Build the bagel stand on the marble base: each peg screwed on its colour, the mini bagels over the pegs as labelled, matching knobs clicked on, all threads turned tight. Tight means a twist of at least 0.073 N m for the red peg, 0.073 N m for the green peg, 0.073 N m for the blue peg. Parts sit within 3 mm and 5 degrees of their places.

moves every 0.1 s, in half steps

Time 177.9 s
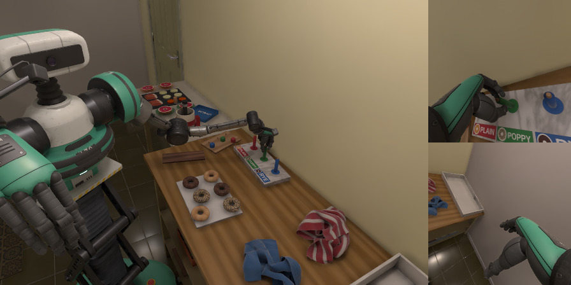C534 R442575317501600500584499446096t515488623i521606624m504606625r487607622l472604602e339550333 L565687518501600499440500420019t516470624i524437626m506436625r490460562l479461556e465651499

L500498500503400501500r500500502
L499498498503414501500r500500502l500500502
L499498498501448502500r500500502l500500502
L497500499501480502500r500500502
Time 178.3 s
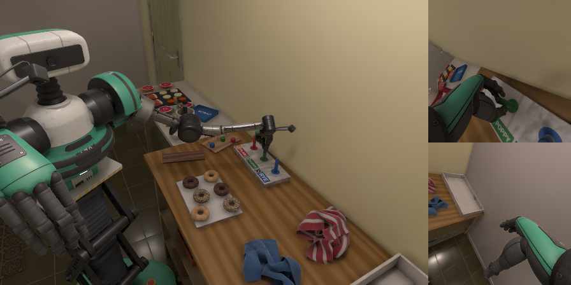C534 R442575317501600500584499446096t515488623i521606624m504606625r487607622l472604602e339550333 L566686518500600500494500400019t515470624i524437626m506436625r490460564l478461558e478639488

hold
hold
hold
Lt500499500i499501500
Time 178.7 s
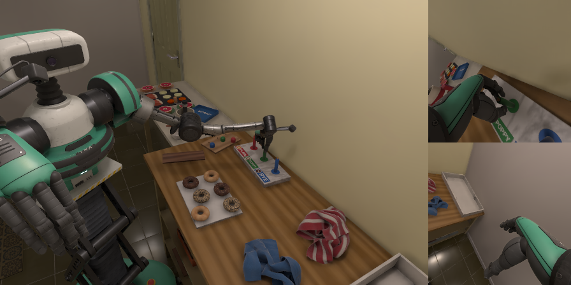C534 R442575317501600500584499446096t515488623i521606624m504606625r487607622l472604602e339550333 L565686518500600500496500400019t515470624i524437626m507436625r490460566l478461559e478638487

L499498498500502500500t500495500i499506500m500505500
hold
L500500500500502500500t500495500i500505500m500505500
L500500500500508500500t500499500i500503499m500501500l501500500
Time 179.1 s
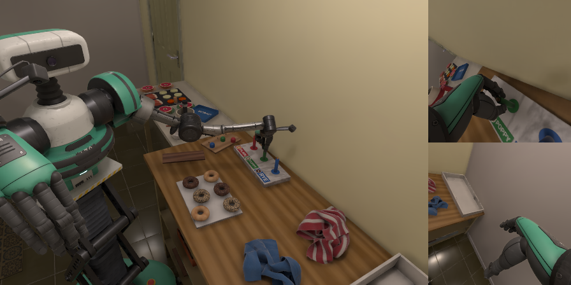C534 R442575317501600500584499446096t515488623i521606624m504606625r487607622l472604602e339550333 L565686518500600500495500400011t515466625i524440626m507440626r490460566l478461559e478639488

L499500498500530500500t501492497i499505498m500503498r500500499l501500499
L499500498501554502500t502486495i498508497m499505497r500500497l501500497
L500500500501580502500m499506497
L500498500500598500500t501488496i499509497r500500497
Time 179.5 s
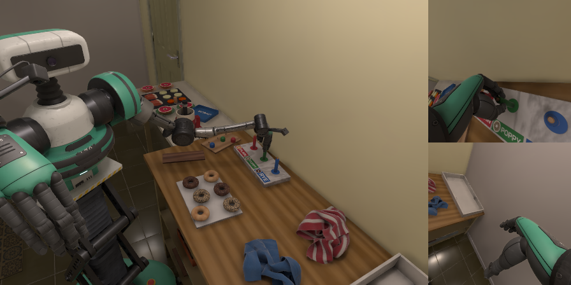C534 R442575317501600500584499446096t515488623i521606624m504606625r487607622l472604602e339550333 L565687518499600501451500413008t515464624i523441626m506441625r490460563l479461557e470648494

L500498500500608500500m500506498r500500497l501499498
L500498500501610502500t501487496i499510497m500507498l501499498
L500498500501608502500t502485495m500508497r500500497l500500498
L500498500498608501500t502482493i497510496r500500497l500500498
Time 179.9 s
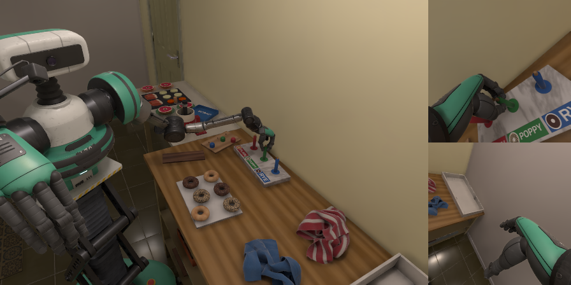C534 R442575318501600500584499446096t515488623i521606624m504606625r487607622l472604602e339550333 L565687518500600501404500473007t515464624i525443625m506442625r490460560l479460554e459652507

L500500500498608501500m500508496l500500498
L500500500499606503500r500499497l500499498
L502500499499600503500i498509497l500499498
L502500499499594503500
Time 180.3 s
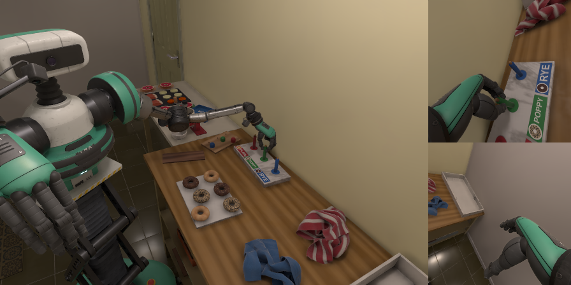C534 R442575317501600500584499446096t515488623i521606624m504606625r487607622l472604602e339550333 L565686518500600500411500546007t515464624i524443625m506442625r490459557l479459552e462643514

L500500500498570501500
L500500500500534500500r499499499l500499499
L499500498500510500500
hold
